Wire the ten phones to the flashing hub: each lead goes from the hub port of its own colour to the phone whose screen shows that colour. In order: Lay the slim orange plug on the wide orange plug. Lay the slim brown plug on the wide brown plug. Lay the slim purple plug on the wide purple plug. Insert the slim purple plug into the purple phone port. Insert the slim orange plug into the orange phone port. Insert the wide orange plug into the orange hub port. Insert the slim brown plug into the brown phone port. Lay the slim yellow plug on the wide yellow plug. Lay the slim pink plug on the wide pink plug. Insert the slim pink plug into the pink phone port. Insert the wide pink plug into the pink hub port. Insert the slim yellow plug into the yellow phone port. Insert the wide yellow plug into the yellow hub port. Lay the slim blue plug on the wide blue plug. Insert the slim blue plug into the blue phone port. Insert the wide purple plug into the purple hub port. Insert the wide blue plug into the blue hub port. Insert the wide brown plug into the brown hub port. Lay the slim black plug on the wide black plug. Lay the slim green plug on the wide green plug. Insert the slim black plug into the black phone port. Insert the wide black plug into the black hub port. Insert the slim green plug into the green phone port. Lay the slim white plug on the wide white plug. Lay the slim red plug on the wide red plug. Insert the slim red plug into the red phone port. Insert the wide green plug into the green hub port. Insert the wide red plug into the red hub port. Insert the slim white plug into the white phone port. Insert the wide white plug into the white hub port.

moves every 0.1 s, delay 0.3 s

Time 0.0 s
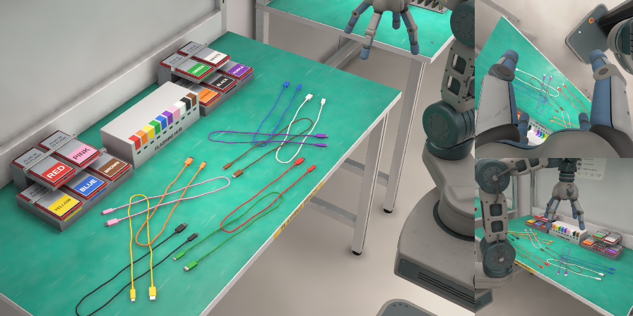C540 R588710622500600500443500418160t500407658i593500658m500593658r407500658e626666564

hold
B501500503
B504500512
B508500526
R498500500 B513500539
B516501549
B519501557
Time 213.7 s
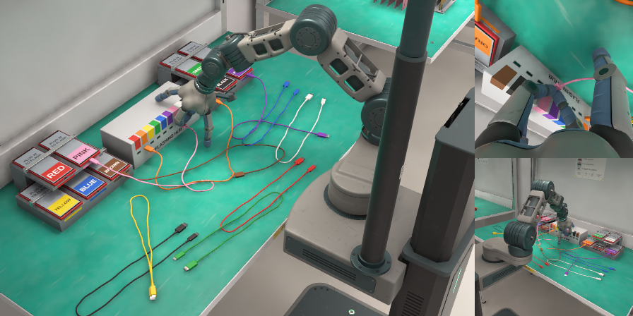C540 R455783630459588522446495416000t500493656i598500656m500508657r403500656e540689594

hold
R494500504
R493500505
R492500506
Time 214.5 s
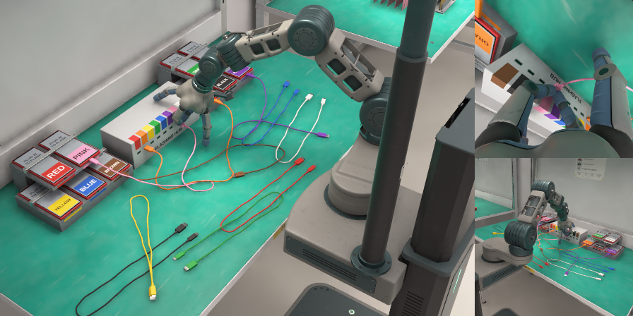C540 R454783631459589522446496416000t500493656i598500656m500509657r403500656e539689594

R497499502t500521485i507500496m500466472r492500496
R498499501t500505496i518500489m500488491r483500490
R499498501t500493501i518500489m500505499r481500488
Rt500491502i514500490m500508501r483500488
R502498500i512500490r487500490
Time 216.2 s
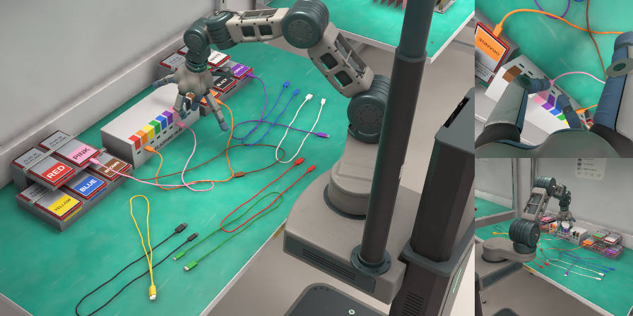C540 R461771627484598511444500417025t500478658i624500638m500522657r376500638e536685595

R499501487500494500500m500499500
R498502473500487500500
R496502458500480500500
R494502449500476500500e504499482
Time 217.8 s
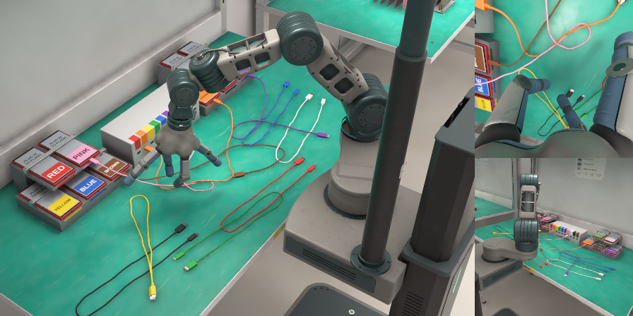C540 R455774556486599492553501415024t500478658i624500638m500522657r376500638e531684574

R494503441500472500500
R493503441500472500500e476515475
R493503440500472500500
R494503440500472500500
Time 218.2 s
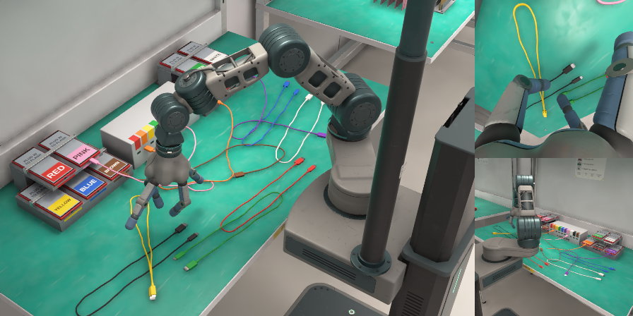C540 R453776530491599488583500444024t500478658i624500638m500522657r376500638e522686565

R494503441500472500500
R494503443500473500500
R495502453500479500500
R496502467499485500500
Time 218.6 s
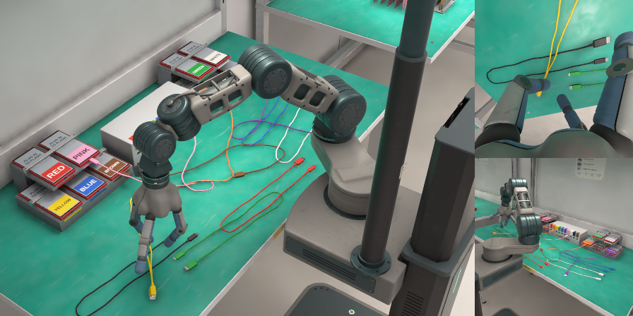C540 R450777504498599486599500483024t500478658i624500638m500522657r376500638e511692554

R498501481499490500500
R499500489499495501500
R500500494500498501500
R500500498500499500500
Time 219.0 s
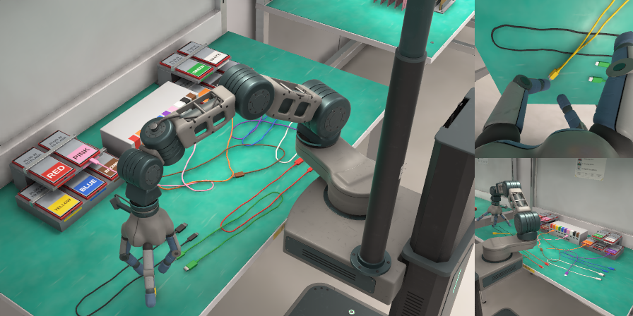C540 R449778486502599486599499513024t500478658i624500638m500522657r376500638e501697542

hold
hold
hold
R498508509
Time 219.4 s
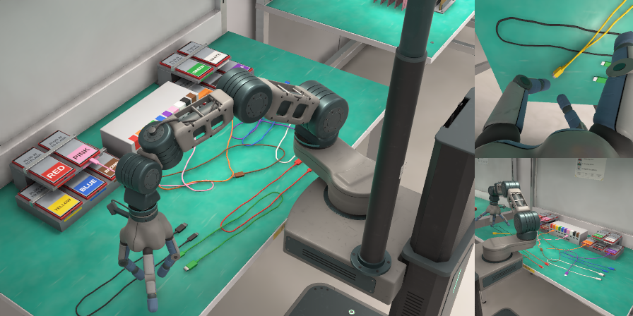C540 R449778484502599486599500516024t500478658i624500638m500522657r376500638e500698539

R496519517
R496529518500499500500
R497534514
R499529508
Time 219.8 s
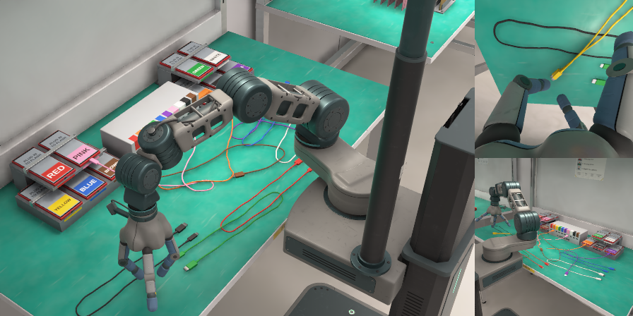C540 R448781486502599486599500516024t500478658i624500638m500522657r376500638e499699540

R500520503e500512500
R500511500
R500507500
hold
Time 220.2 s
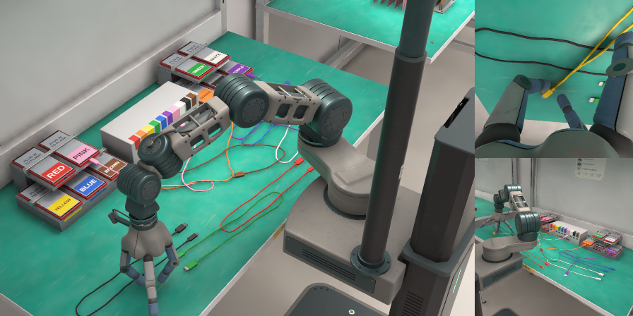C540 R447793491503599486598500517024t500478658i624500638m500522657r376500638e498703542

hold
hold
Rt500506499m500495500
hold
Rt500506500m500495500
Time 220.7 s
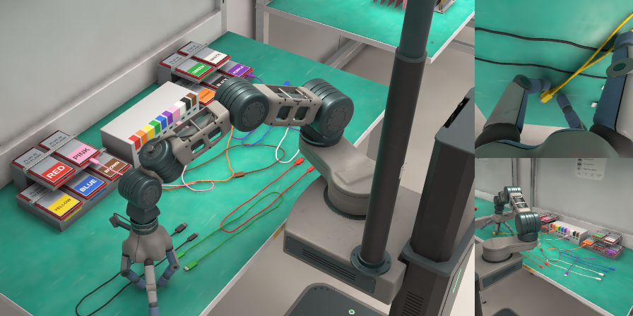C540 R447795491502599486599500517024t500478658i624500638m500522657r376500638e498706542

Rt500504500m500495500
Rt500504500m500495500
Rt500505500m500495500
Rt500505500m500495500
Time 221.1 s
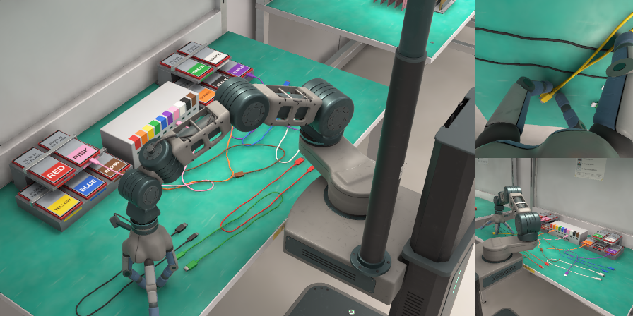C540 R447796491502599487599500517013t500484657i624500638m500517657r376500638e498706542

Rt500505500m500495500
Rt500499500m500494500
Rt500506497i500500501m500491495r501500501
Rt500516491i497500503m500477486r504500504
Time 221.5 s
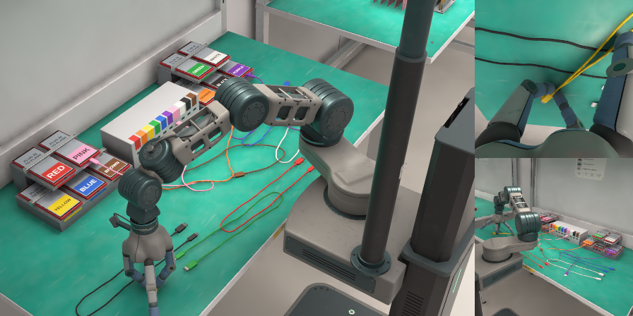C540 R447795491502599487599500517003t500489658i624500638m500512658r376500638e498706542

Rt500524485i493500506m500468476r507500506
Rt500525484m500465473
Rt500520488i493500505m500472480r507500505
Rt500514493i493500505m500480488r507500505
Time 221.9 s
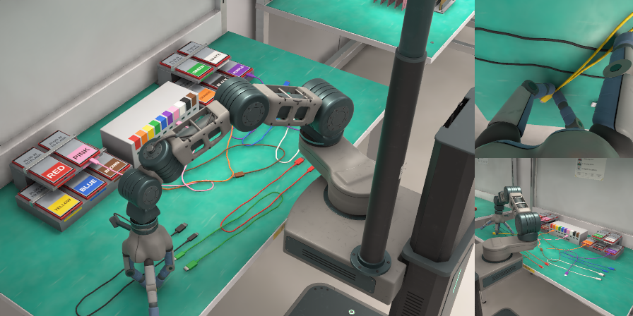C540 R447795491503599487599500517000t500490658i623500639m500509658r378500640e498706542

Rt500513493i493500505m500481488r507500505
Rt500516491i493500505m500477485r507500505
Rt500518489i493500505m500474482r507500505
Rt500520487m500471479r507500504
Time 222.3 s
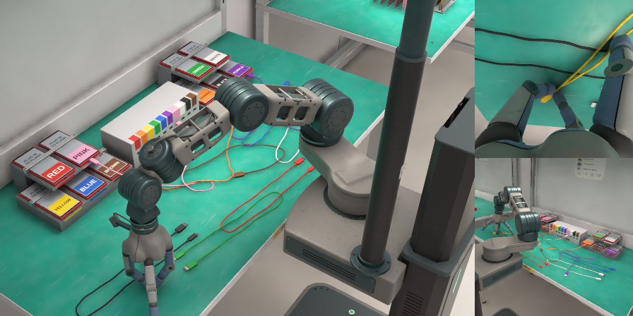C540 R447795491502599487599500517000t500491658i619500642m500510658r387500647e498706542

Rt500522485i493500505m500468476r507500504
R500497500499501500500t500524484m500465473
R499486501499504500500r505500503
R495477506499511500500i493500505m500466474r504500502
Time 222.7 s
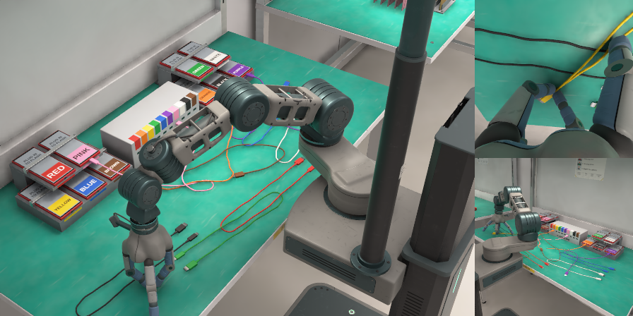C540 R447795491502599487599500517000t500491658i618500642m500510658r394500652e498706542

R488477514499525500500t500518489i493500505m500474482r504500502
R483484521499538500500t500516491i493500504m500477485r502500501
R481490524499544500500t500518489i493500504m500473482r502500501
R480493525499545500500t500520487i494500504m500470479r501500500e503498510
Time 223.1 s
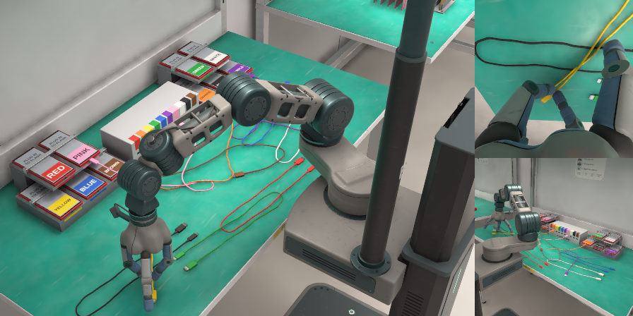C540 R445789493500599486600500505000t500491657i611500648m500509658r401500655e499703543

R479496525499545500500t500523485m500467475
R479498524500546501500t500524484i495500503m500465473
R479500523500546501500i494500503
R480500523500545501500
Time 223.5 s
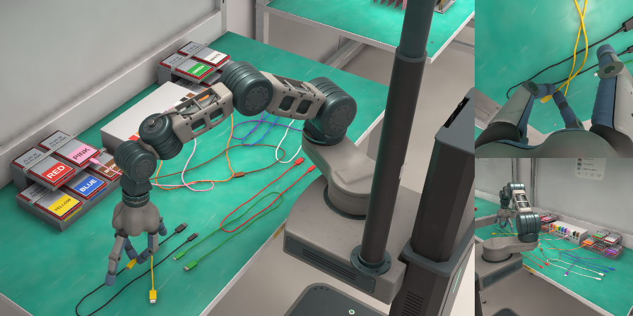C540 R437785503492599487583500444000t500491657i603500653m500510658r403500656e501700548

R480500524500545501500e493506498
R479501523500546501500e491509497
R479502523500546501500e486511495
R478503524501544501500
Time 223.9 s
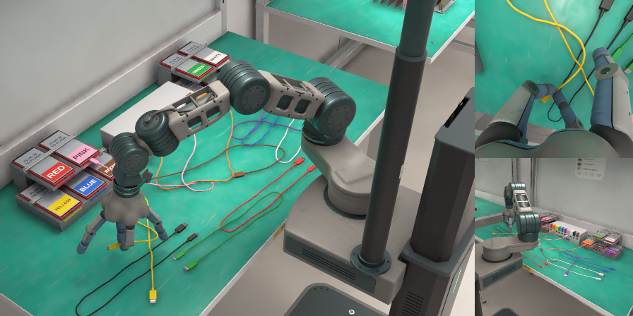C540 R428784513484599495530500405000t500491657i598500655m500509658r403500656e499700549

R475505525501540501500
R473506525501532501500
R474507521501518501500
R479506516500506500500
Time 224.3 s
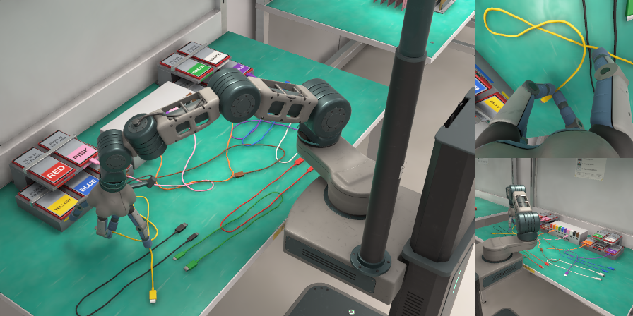C540 R418785524484598506464500407000t500491657i597500656m500509658r403500656e494704548

R486504510t500521487m500470478r501500500
R492502506t500515491i497500501m500478485r502500501
R497501502t500512494i498500501m500483490
R499500501
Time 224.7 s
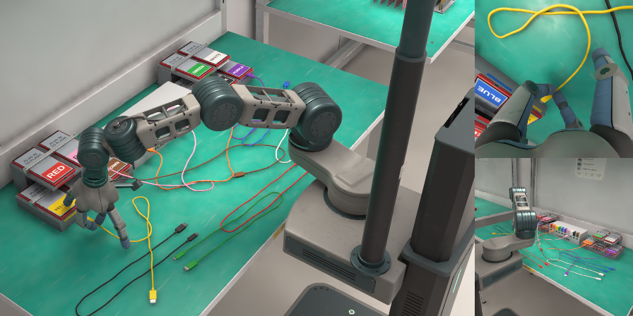C540 R408788532486598510443500418000t500491657i597500656m500509658r403500656e484709547

R499500500500500501500i501500500r499500500
hold
hold
R492501507501499500500
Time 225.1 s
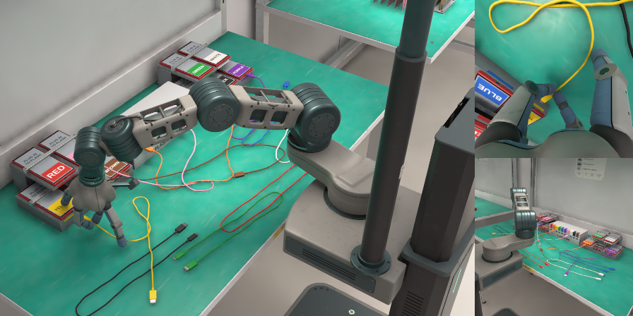C540 R406789533485598510444500417000t500491658i596500657m500510658r405500657e483710547

R483501512
R483501511500499500500
R490501507
R494500505
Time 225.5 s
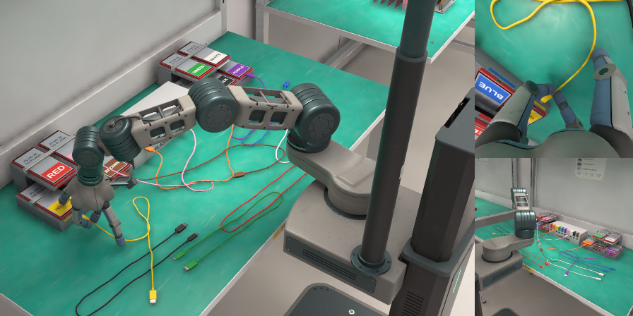C540 R404789535485598511444500417000t500491658i597500656m500510658r403500656e482710547

R495500504
Rt500513492m500480488
Rt500515491m500477485
Rt500517489m500473482
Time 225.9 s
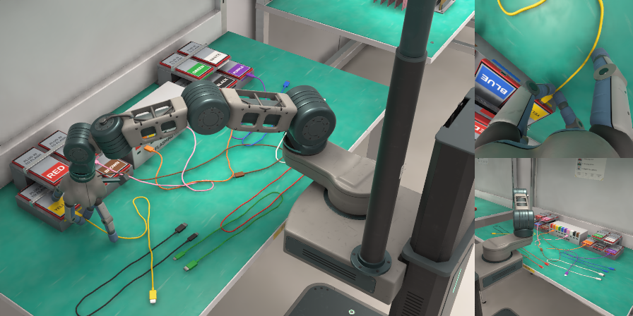C540 R400789537485598510445500416000t500491658i597500656m500510658r403500656e478712547

Rt500520487m500470479
R497499503t500523485m500466475
R496497504t500524484m500465473
R495496505
hold
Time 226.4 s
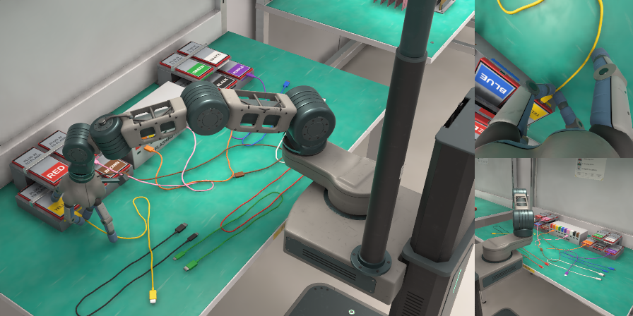C540 R400789537485598510445501416000t500491657i597500656m500510658r403500656e477712547

hold
hold
R493499506
R491499508
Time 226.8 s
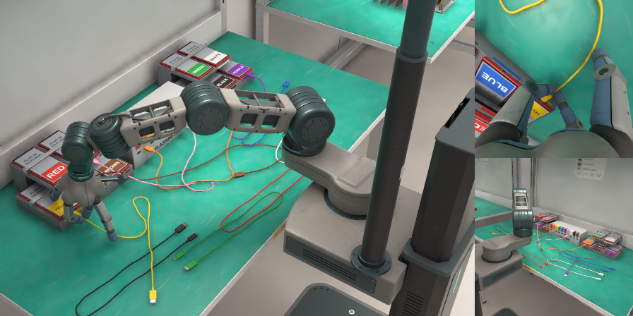C540 R399789537486598510446501416000t500491657i597500656m500510658r403500656e477712547

R491499507
hold
R495499506
hold
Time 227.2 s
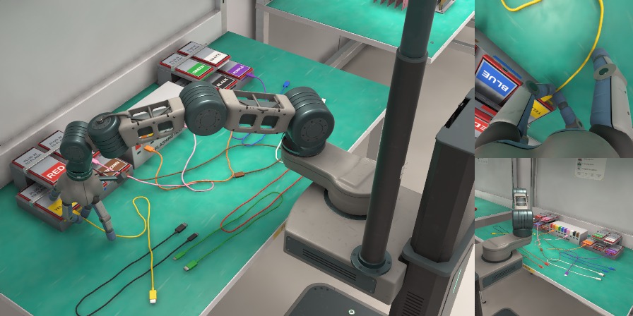C540 R399788537486598510446501416000t500491657i597500656m500510658r403500657e476712547

hold
R493499507
R492499508
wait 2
R494499506t500523484i501500499m500466474e500503502
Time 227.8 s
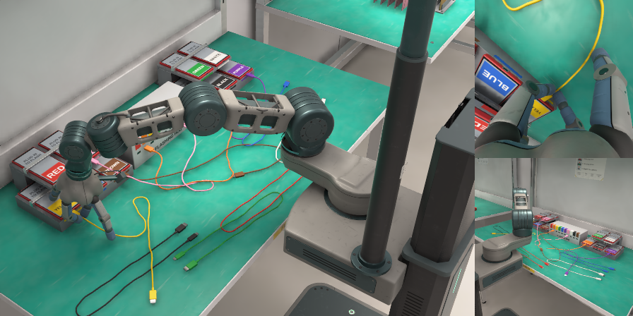C540 R398788538486599510446501416000t500491657i597500656m500510658r405500657e476712547

R495499505t500516489i507500496m500474482r495500498e501502502
R497499504t500502496i517500490m500492493r486500492e501501502
R498498503t500493500i518500489m500506499r475500484
R499498502t500492501i515500490m500509501r474500483
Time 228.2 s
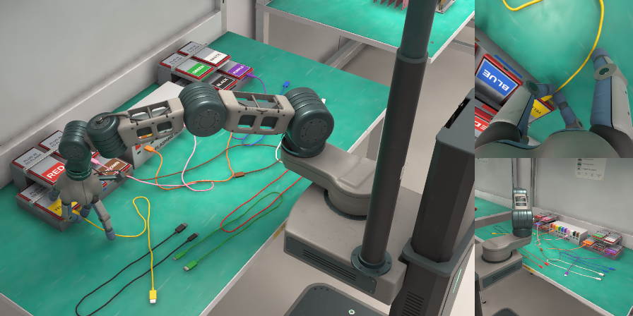C540 R398788538486599510446501416000t500491657i597500656m500510658r405500657e476713547

R501496501t500492501i512500491m500509501r475500484
R505494498t500496501i509500493m500505501r475500483
R510492495t500494500i506500495m500506500r474500481
R516487491t500496500r475500480
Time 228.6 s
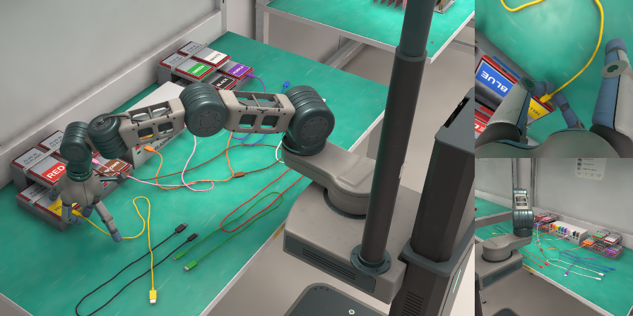C540 R399789537486599510446501416012t500484657i616500644m500515657r400500655e476713547

R520482489r478500480
R519480491r482500481
R513485491r494500494
R506492495r503500503
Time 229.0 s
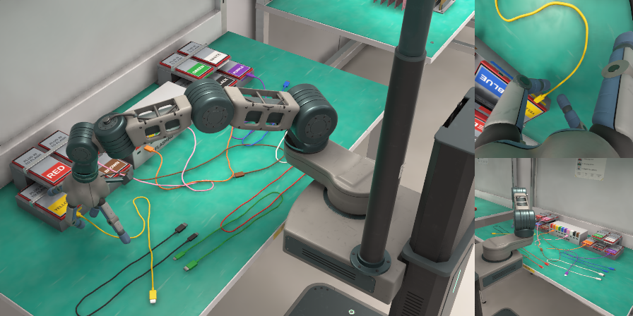C540 R403787534486599510447501416024t500478657i624500638m500521657r383500644e480710547

R502497498r505500505
hold
R500500499
R501500498500498500500t500505500m500494500
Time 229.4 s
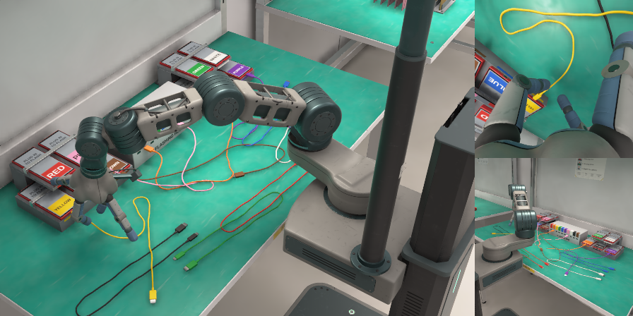C540 R409780531485598510445500417026t500478657i624500638m500523657r372500634e485705546

R506499494500491500500m500490500r501500501
R512497487500482500500t500505500m500495500e511495502
R518495477500471500500t500505500m500495500e517493502
R522494470500463500500t500501500m500499500e520490502
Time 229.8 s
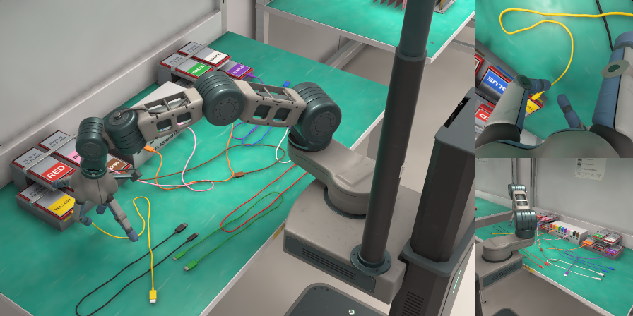C540 R409780530484598510447500415021t500480658i624500638m500520657r375500637e486705546

R526495467500459500500t500508496i498500501m500487494r503500503e522489503
R527495466500458500500t500501499i500500499m500499499r500500501
R527497466499458499500t500508496i497500502m500488493r503500503
R526499466499458499500t500513492i496500504m500481487r504500504
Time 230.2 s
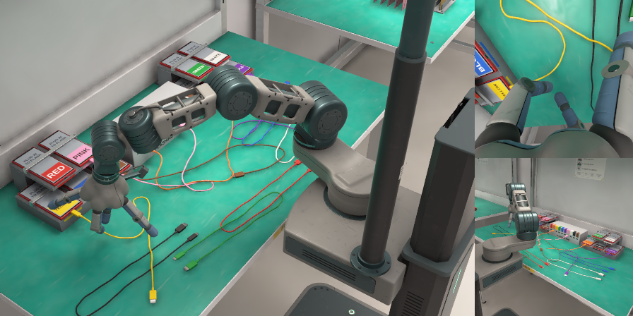C540 R417778519481598503490501401010t500485657i624500638m500514657r376500638e492702547

R525500466499457499500t500518489i495500504m500474482r507500506
R526500466500457500500t500513492i493500505m500481486r508500506
R526500465500457500500t500506496i493500505m500490493r508500506e504502493
R525499465500458499500t500500499i493500505m500499499r507500505
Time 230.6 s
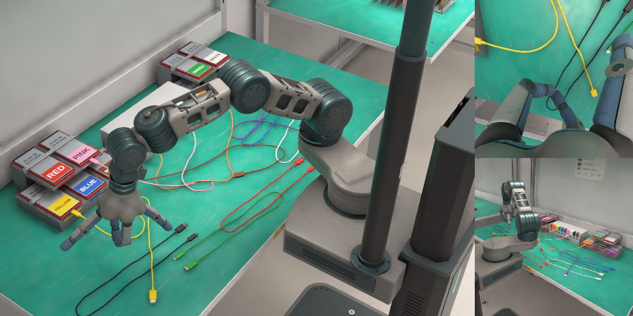C540 R429777505484598491551501414000t500492654i621500641m500505652r380500642e499697547

R525500466500458499500t500494503i493500505m500507503r507500505
R524500467499459499500i493500504m500507503r507500505
R520500473499466499500t500497502r502500501
R514500480499476500500t500509495i499500501m500488493r496500497
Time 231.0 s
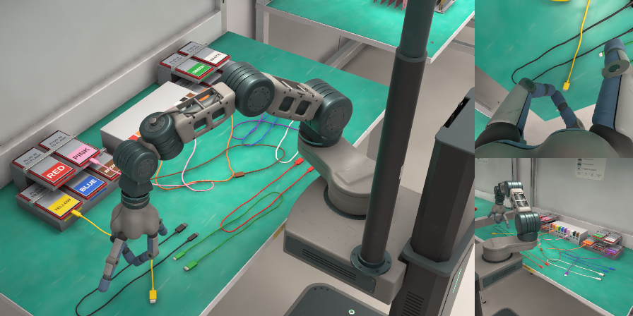C540 R440777490492598484592501461000t500490654i613500647m500506653r389500648e501697544

R509501488500485500500t500520487i500500501m500471479r493500495
R506500493500491500500t500524482i498500502m500465470r496500497
Rt500518487i493500504m500473477r501500501
R501500499500499500500t500512492i492500504m500481485r507500505
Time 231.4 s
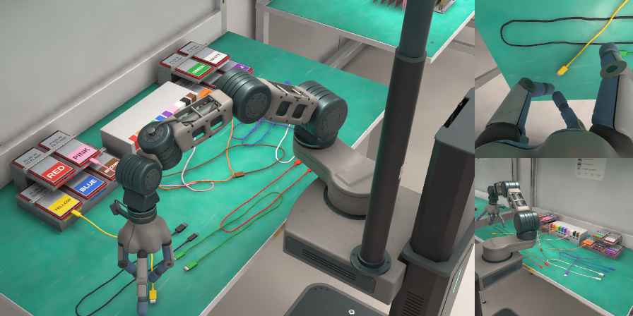C540 R448777480500598482600500502001t500488655i607500650m500509654r391500651e499698539

Rt500506495i492500504m500489491r507500505
Rt500501499i492500504m500497497r507500505
Rt500495502i492500503m500506502r506500504
Rt500493503m500510504r499500499
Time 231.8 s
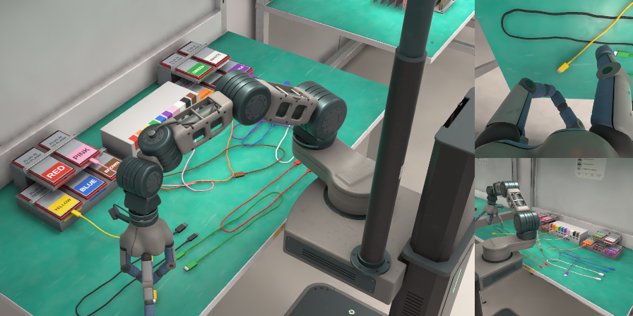C540 R450777478502598482599500511000t500491653i601500654m500504651r391500651e499699538

Rt500494503i505500498m500508504r493500495
Rt500508496i512500494m500489493r489500493
Rt500522486i512500495m500470477
Rt500527481i504500498m500464468r497500498
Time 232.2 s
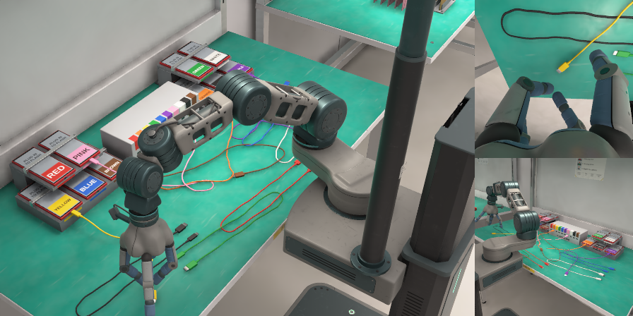C540 R450777478502598482599500511003t500487654i593500657m500509653r397500654e499699538

Rt500518486i502500499m500473476r499500499
Rt500504496i508500495m500491492r495500496
Rt500488504i514500490m500514505r494500495
Rt500482506i514500490m500524508r494500495
Ri512500491m500522508r494500495
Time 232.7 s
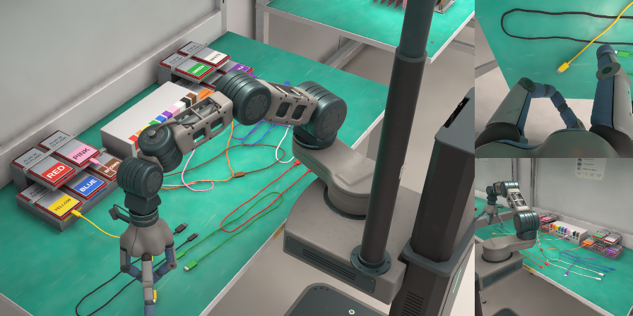C540 R450777478502598482599500511000t500492652i604500653m500504649r387500648e499699538

Rt500493503m500512505r495500495
Ri505500496r495500496
Rt500501500m500500501
Rt500502500m500499500
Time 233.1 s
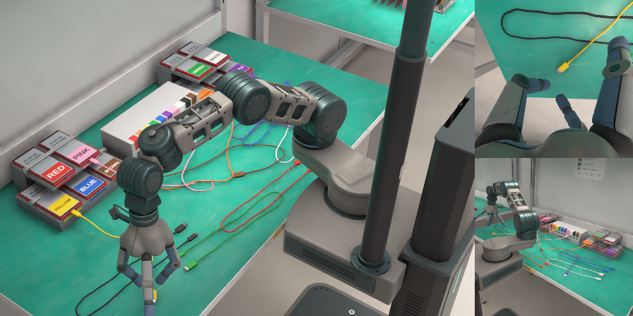C540 R450777478502598482599500511027t500475657i619500642m500522656r381500642e499699538

Rm500498500
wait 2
Rt500501500m500499500
hold
Rm500499500
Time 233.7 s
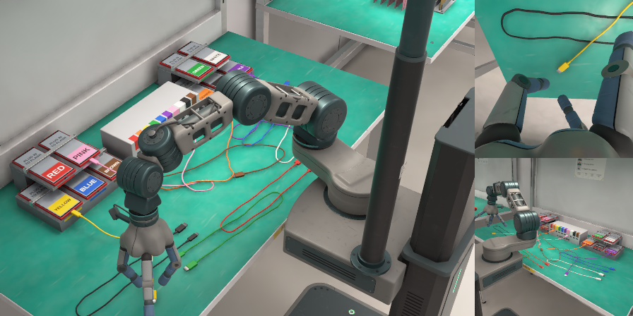C540 R450777478502598482599500511028t500477658i624500638m500523658r376500638e499699538

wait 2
Rt500506500m500495500
hold
Rt500506500m500495500
Rt500506500m500494500
Rm500495500
Rt500505497m500494497
Rt500511494i497500502m500484492r503500502
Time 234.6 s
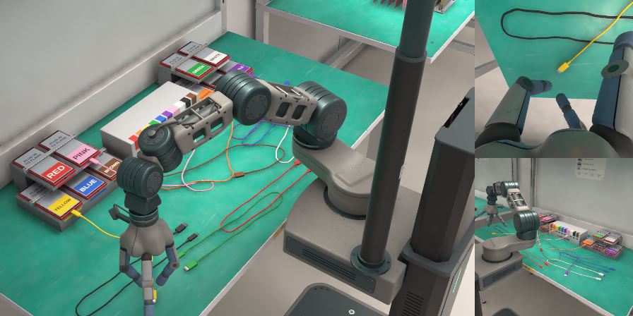C540 R450777478502598482599500511017t500483658i624500638m500519658r376500638e499699538

Rt500499500i500500499m500499500r500500499
Rt500496502i501500499r499500499
hold
Rt500499501
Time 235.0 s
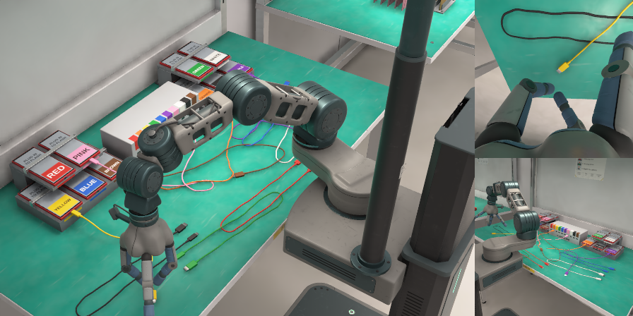C540 R450777478502598482599500511000t500491655i623500639m500510655r377500639e499699538

hold
hold
R498508508500499499500
R497519515499498499500
R496529516e499515508
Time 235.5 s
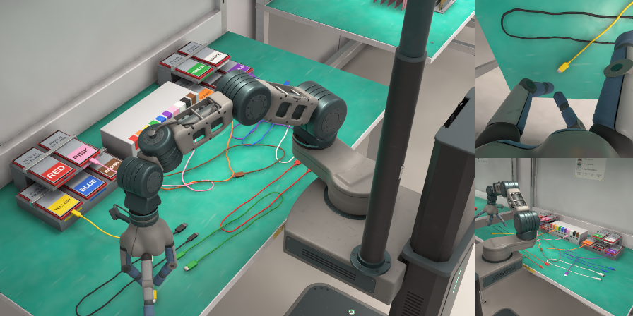C540 R450777478502598482599500511006t500487657i624500638m500512657r376500638e499699538

R498534512500499500500
R499529506
R500521502
R500512501
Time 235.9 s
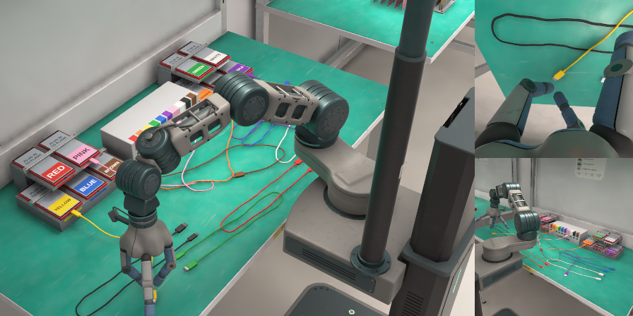C540 R448785483503598481599499512006t500487657i624500638m500512657r376500638e498702540

R500506500
hold
hold
hold
